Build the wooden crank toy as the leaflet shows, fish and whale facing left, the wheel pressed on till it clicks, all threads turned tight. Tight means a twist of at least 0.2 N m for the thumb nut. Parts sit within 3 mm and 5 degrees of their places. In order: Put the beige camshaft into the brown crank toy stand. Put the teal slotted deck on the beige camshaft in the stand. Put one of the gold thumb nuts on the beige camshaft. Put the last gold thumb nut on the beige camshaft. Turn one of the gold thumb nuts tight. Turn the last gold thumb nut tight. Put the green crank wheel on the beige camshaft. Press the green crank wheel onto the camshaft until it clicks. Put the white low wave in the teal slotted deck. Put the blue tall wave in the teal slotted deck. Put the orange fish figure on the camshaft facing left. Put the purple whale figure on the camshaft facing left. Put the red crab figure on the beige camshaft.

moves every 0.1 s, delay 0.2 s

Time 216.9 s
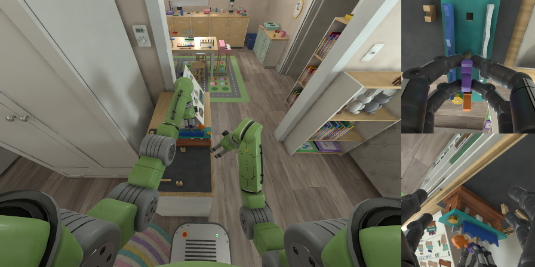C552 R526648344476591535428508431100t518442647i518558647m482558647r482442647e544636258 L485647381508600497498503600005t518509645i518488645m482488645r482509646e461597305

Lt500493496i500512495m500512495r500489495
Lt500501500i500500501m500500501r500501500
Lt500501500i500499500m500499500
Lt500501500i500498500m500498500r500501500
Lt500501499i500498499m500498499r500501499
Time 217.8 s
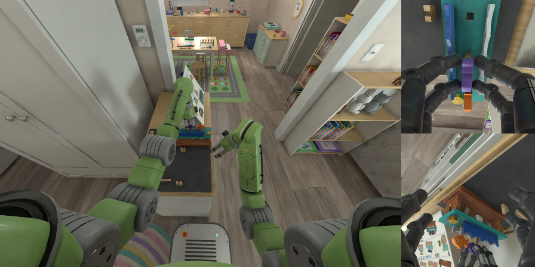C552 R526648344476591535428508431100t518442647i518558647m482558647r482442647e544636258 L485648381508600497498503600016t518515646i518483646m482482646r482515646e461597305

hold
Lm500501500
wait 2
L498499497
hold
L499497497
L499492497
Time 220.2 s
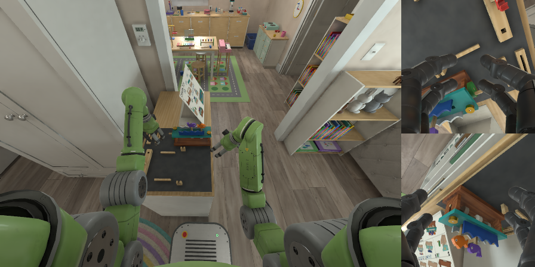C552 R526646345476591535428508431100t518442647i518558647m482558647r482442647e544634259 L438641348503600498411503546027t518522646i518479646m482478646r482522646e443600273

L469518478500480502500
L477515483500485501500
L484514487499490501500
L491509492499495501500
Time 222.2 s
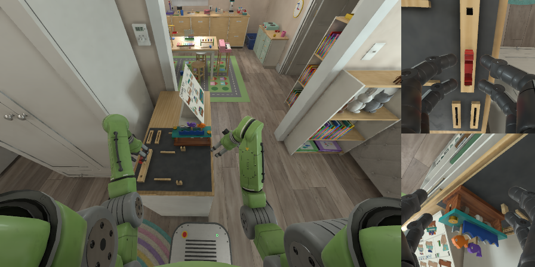C552 R526645345476591535428508431100t518442647i518558647m482558647r482442647e544633259 L418658334500600500400500502027t518522646i518479646m482478646r482522646e440612261

hold
hold
hold
Lt500498500i500502500m500502500r500498500
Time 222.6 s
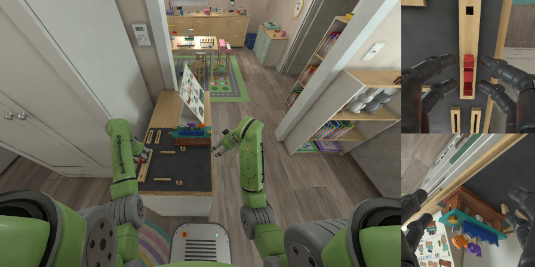C552 R526645345476591535428508431100t518442647i518558647m482558647r482442647e544633259 L418662334500600500400500502027t518522646i518479646m482478646r482522646e440615261

Lt500495500i500504500m500504500r500496500
Lm500504500r500496500
Lt500495500i500504500m500504500r500496500
Lt500495500i500504500m500504500r500496500
Li500504500m500504500r500496500
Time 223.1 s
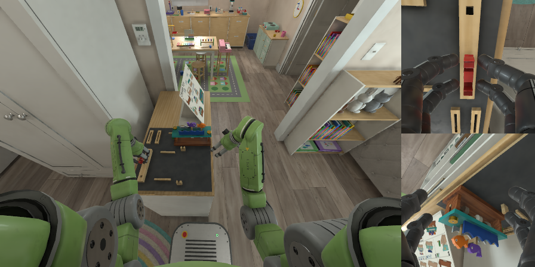C552 R526645345476591535428508431100t518442647i518558647m482558647r482442647e544633259 L418662334500600500400500502020t518518646i518481646m482481646r482519646e440615261

Lt500496500i500504500m500504500r500496500
Lt500496500i500504500m500504500r500496500
Lt500495500i500504500m500504500r500496500
Lt500501500i500499500m500505500r500495500
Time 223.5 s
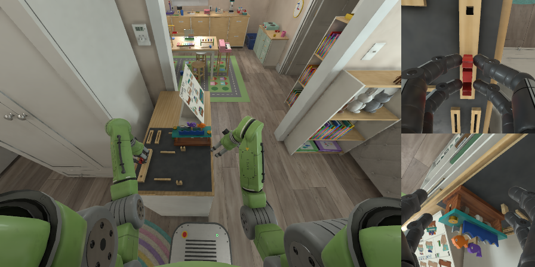C552 R526645345476591535428508431100t518442647i518558647m482558647r482442647e544633259 L418662334500600500400500502011t518513646i518486646m482486646r482514646e440615261

Lt500494497i500509496m500509496r500491496
Lt500482491i500526487m500525487r500476487
Lt500472484i500538476m500537475r500463475
L499499499t500471482i500540473m500539472r500461472
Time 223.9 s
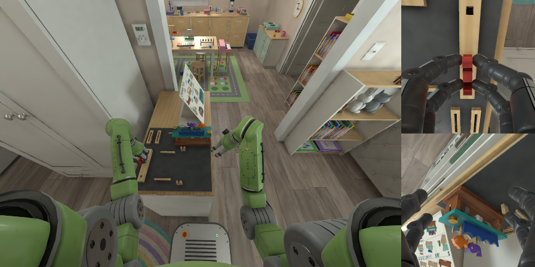C552 R526645345476591535428508431100t518442647i518558647m482558647r482442647e544633259 L418662334500600500400500502009t518511647i518486646m482488647r482512647e440615261

L499491499r500462473
L500481500500499500500r500462474e500493509
L506480506500493500500e500491514
L512483515500485500500e501489519
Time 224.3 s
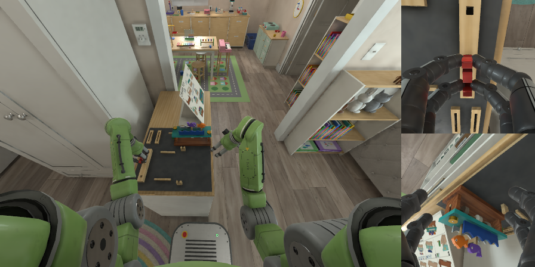C552 R526645345476591535428508431100t518442647i518558647m482558647r482442647e544633259 L418660334500600500400500502005t518509646i518488646m482489646r482510645e440614261

L519484523500476500500e502488526
Re502502506 L525484529500470500500e504484531
L530483534501465500500e506480535
L532481536501462499500
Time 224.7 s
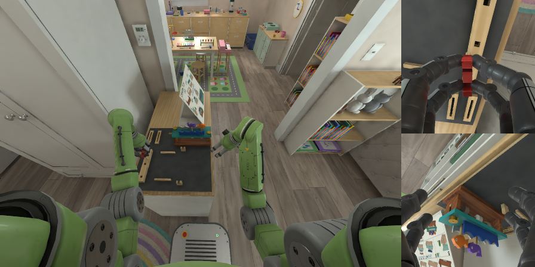C552 R526646345476591535428508431100t518442647i518558647m482558647r482442647e544634258 L424653341500600499402500480005t518509646i518488646m482489645r482510645e440611267

L533479537501461499500
L533480537501461500500
L533480537501461500500e514474542
L533479537501461500500e516478544
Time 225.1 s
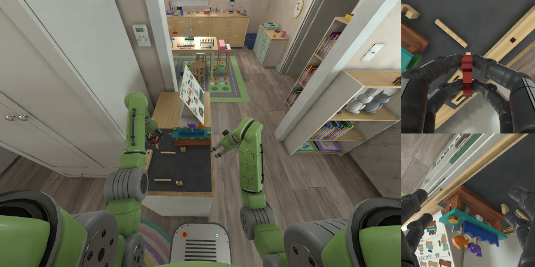C552 R526647345476591535428508431100t518442647i518558647m482558647r482442647e544634258 L438646356500600499426499432005t518509646i518488646m482489645r482510645e443601280

L533480535501462500500e517481544
L534483532502466500500e519482540
L537491522502476499500e521487530
Re502499507 L538500510502486499500e522499521
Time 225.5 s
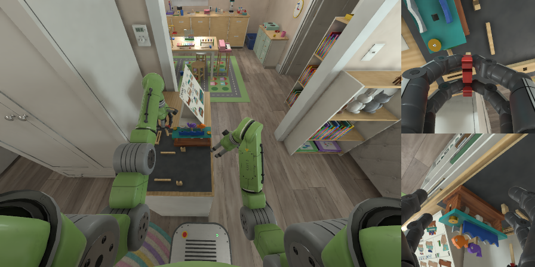C552 R526647344476591535428508431100t518442647i518558647m482558647r482442647e544634258 L452637373499600498475498403005t518509646i518488646m482489645r482510645e449590296

Re502498506 L530509502e518508514
L519512498501498500500e513507509
L507509497e508503507
Le505500507
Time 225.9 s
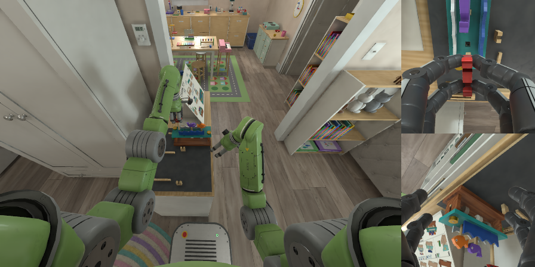C552 R526646344476591535428508431100t518442647i518558647m482558647r482442647e544633258 L468635380500600499500499400005t518509646i518488646m482489645r482510645e456588303

hold
hold
L499500497
hold
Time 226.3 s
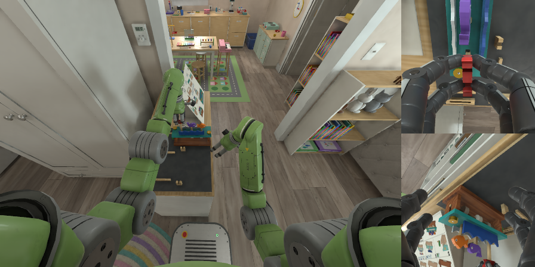C552 R526646344476591535428508431100t518442647i518558647m482558647r482442647e544633258 L470637380500600500501500400005t518509646i518488646m482489645r482510645e457589303

hold
L499499497
hold
hold
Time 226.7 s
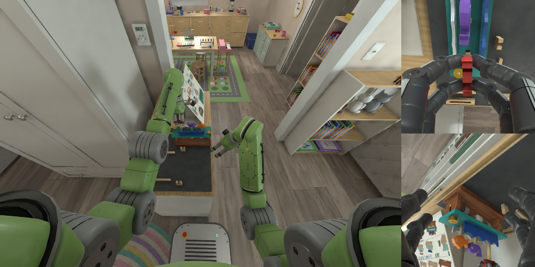C552 R526646344476591535428508431100t518442647i518558647m482558647r482442647e544633258 L470637380500600500501500400005t518509646i518488646m482489645r482510645e457589303

hold
L498503497501501499500
L497505497502501498500
L497504497501501498500
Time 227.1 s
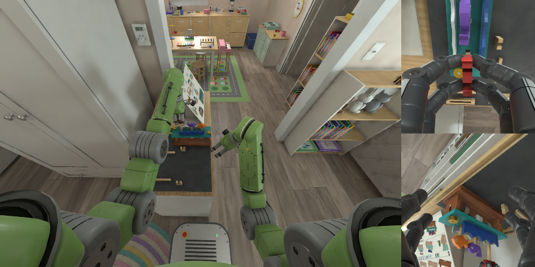C552 R526646344476591535428508431100t518442647i518558647m482558647r482442647e544633258 L470637380500600500500500400005t518509646i518488646m482489645r482510645e457589303

L498503497
L499504497
L499506497
L499507497
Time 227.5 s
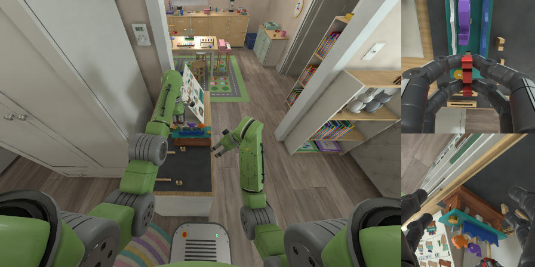C552 R526646344476591535428508431100t518442647i518558647m482558647r482442647e544633258 L470638380502600501499501400005t518509646i518488646m482489645r482510645e456590302

L499507497
L499505497
hold
hold
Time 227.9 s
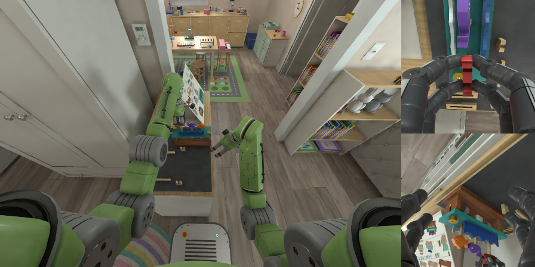C552 R526646344476591535428508431100t518442647i518558647m482558647r482442647e544633258 L470641380502600501499501400005t518509646i518488646m482489645r482510645e456592302

hold
L499504498
L499509498
L498510497
L498509497
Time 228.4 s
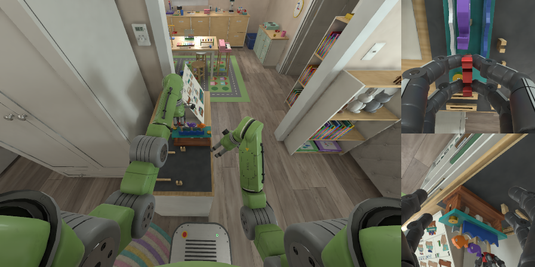C552 R526646344476591535428508431100t518442647i518558647m482558647r482442647e544633258 L470643380502600501499501400005t518509646i518488646m482489645r482510645e456593302

L499506497
hold
L499500497
hold
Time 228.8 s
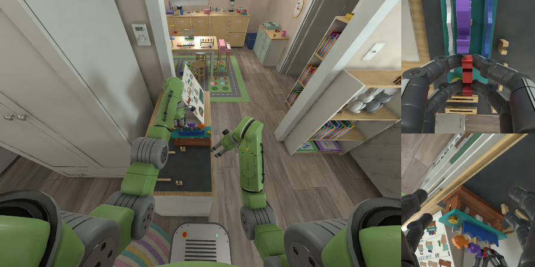C552 R526646344476591535428508431100t518442647i518558647m482558647r482442647e544633258 L470646380502600501499501400005t518509646i518488646m482489645r482510645e456595301

Lt500479488i500532482m500531482r500470483
Lt500492496i500512495m500511495r500489495
Lt500501500i500499500m500499500r500500501
Lt500501500r500501500
Lt500501500i500499500m500499500r500501500
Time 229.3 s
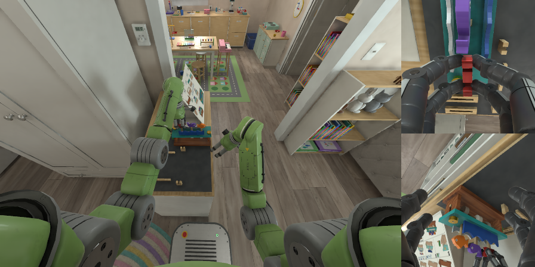C552 R526646344476591535428508431100t518442647i518558647m482558647r482442647e544633258 L470646380502600501499501400006t518510646i518488646m482489646r482511646e456595301

Lt500502500i500499500m500499500r500502500
Lt500506500i500495500m500495500r500505500
Lt500508500i500493500m500493500r500508500
Lt500506500i500495500m500495500r500505500
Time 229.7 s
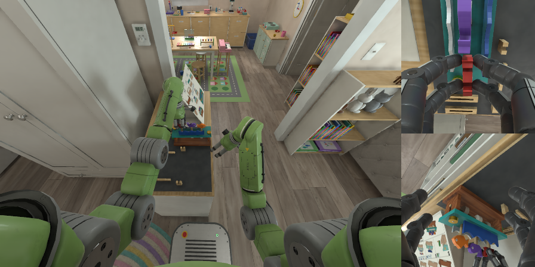C552 R526646344476591535428508431100t518442647i518558647m482558647r482442647e544633258 L470646380502600501499501400011t518512646i518485646m482486646r482513646e456595301

Li500498500
Lr500501500
hold
hold
hold
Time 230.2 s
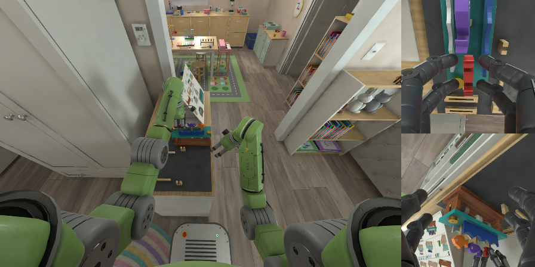C552 R526646344476591535428508431100t518442647i518558647m482558647r482442647e544633258 L470646380502600501499501400024t518520646i518480646m482481646r482520646e456595301

L499499498
hold
L499498497
L498493497
L497486497
L492478495502500499500
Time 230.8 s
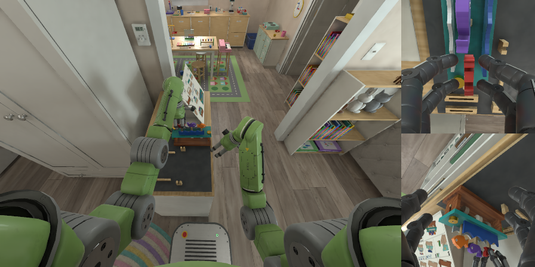C552 R526646344476591535428508431100t518442647i518558647m482558647r482442647e544633258 L470645380502600501499501400024t518520646i518480646m482481646r482520646e456594301

L483473493504500498500
Re502499506 L468475489508500495500e485505490
Re502498506 L454483485511500493500e477517481
L445495482513500492500
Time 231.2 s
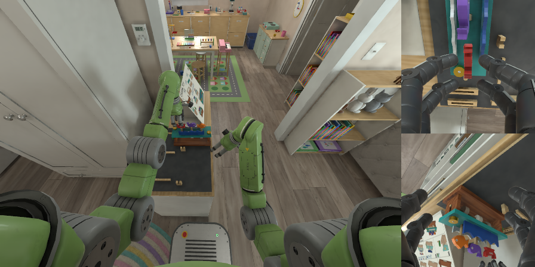C552 R526646344476591535428508431100t518442647i518558647m482558647r482442647e544633258 L467636379503600505499505400024t518520646i518480646m482481646r482520646e454591299

L443503482513500492500
L449508483512500492500
L456508486511500493500
L466507490508500495500
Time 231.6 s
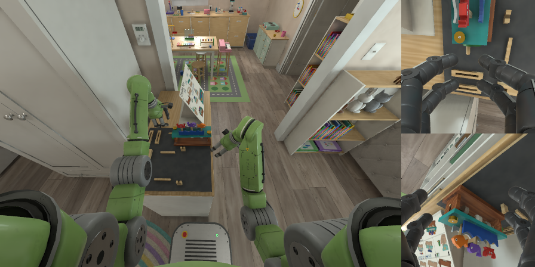C552 R526645344476591535428508431100t518442647i518558647m482558647r482442647e544633258 L446632374514596523500523403024t518520646i518480646m482480646r482520646e443601286

L476505492505500497500
L487503495503499499500
hold
L499501498500500500500
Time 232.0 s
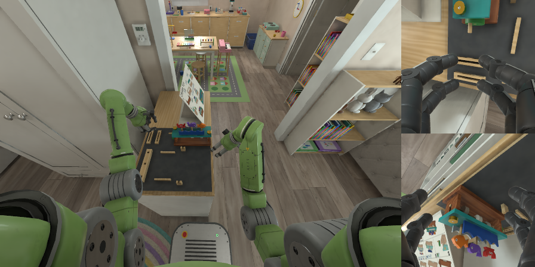C552 R526646345476591535428508431100t518442647i518558647m482558647r482442647e544633258 L432634370522591535503536407024t518520646i518480646m482480646r482520646e436608278

L500501498
hold
hold
hold
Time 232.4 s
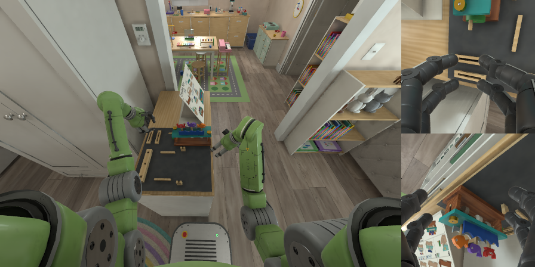C552 R526646345476591535428508431100t518442647i518558647m482558647r482442647e544633258 L431634370522591536503537407024t518520646i518480646m482480646r482520646e436608277

hold
hold
hold
hold
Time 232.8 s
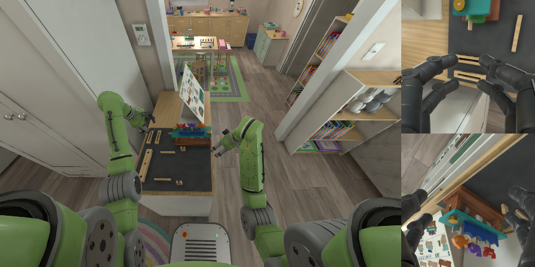C552 R526646345476591535428508431100t518442647i518558647m482558647r482442647e544633258 L431634370522591536503537407024t518520646i518480646m482480646r482520646e436608277

done
